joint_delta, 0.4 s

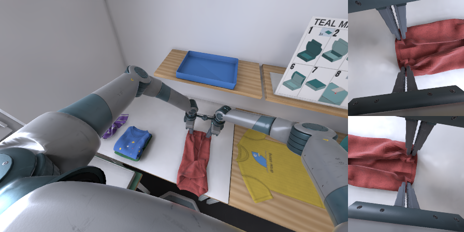R joints 66 18 -103 72 77 -58 -35, 622 -69 797, -1 12 -99, 100 6 0, 6. L joints 76 12 -125 73 89 -44 -22, 617 51 798, 1 -12 -99, -100 -5 -1, 6. Torso joints 876. Base. Head 18 52. Camera 126 23 1594, 58 19 -79, 31 -95 0

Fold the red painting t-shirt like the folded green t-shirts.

R497495502484505502488494 L494497505485509497485494 B500500500
